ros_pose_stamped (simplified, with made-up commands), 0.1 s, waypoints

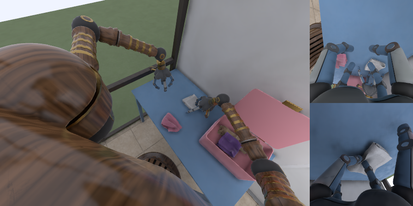R 734 15 815, 17 38 -91, 37 83 41, 4, tips 0 -10 178, 130 0 170, 0 14 181, -130 0 170. L 644 336 959, -4 -20 -98, 70 69 -17, 70, tips 0 45 179, 44 0 179, 0 -44 179, -44 0 179. Base. Head 35 58. Camera 94 42 1687, 43 30 -85, 57 -82 0
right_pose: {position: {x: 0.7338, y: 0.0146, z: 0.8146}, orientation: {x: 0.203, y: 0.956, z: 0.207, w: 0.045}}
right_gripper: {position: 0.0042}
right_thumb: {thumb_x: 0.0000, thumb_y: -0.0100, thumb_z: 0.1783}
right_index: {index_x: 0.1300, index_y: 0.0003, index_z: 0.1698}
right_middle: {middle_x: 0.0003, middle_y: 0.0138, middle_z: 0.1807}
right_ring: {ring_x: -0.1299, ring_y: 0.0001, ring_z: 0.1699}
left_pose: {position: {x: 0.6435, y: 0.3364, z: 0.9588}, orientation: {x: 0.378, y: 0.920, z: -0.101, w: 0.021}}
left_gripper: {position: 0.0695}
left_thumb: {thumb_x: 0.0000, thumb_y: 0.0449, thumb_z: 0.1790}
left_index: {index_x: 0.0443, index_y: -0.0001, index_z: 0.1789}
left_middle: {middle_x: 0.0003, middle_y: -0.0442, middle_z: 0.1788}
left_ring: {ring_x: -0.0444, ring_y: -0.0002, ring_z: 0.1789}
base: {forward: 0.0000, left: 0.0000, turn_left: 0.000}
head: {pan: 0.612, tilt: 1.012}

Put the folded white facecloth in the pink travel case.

right_pose: {position: {x: 0.7338, y: 0.0146, z: 0.8126}, orientation: {x: 0.205, y: 0.960, z: 0.188, w: 0.039}}
right_gripper: {position: 0.0389}
right_thumb: {thumb_x: 0.0000, thumb_y: -0.0300, thumb_z: 0.1793}
right_index: {index_x: 0.1450, index_y: 0.0003, index_z: 0.1588}
right_middle: {middle_x: 0.0003, middle_y: 0.0349, middle_z: 0.1807}
right_ring: {ring_x: -0.1449, ring_y: 0.0001, ring_z: 0.1588}
left_pose: {position: {x: 0.6439, y: 0.3372, z: 0.9588}, orientation: {x: 0.374, y: 0.922, z: -0.099, w: 0.022}}
left_gripper: {position: 0.0705}
left_thumb: {thumb_x: 0.0000, thumb_y: 0.0448, thumb_z: 0.1791}
left_index: {index_x: 0.0447, index_y: -0.0001, index_z: 0.1790}
left_middle: {middle_x: 0.0003, middle_y: -0.0446, middle_z: 0.1789}
left_ring: {ring_x: -0.0448, ring_y: -0.0002, ring_z: 0.1790}
base: {forward: 0.0003, left: -0.0002, turn_left: 0.000}
head: {pan: 0.611, tilt: 1.012}
